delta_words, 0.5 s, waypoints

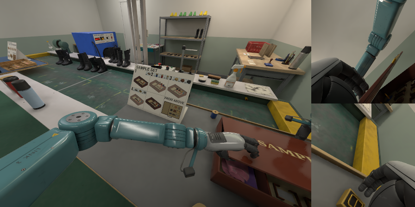R 703 454 296, 6 98 -17, 82 5 57, 48, tips 15 15 124, 21 79 126, 4 78 125. L 269 326 159, 73 68 -6, -68 73 6, 36, tips 15 -21 125, 21 -73 125, 4 -73 125. Base. Head 0 37. Camera 492, 0 60 80, 100 0 0

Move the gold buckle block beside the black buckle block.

R left 1 down 14 near 1t500499500i500500500m500500500 L right 1 up 1 tipaway 0 close 2t500498499i500500500m499500500 B500500500 E500500
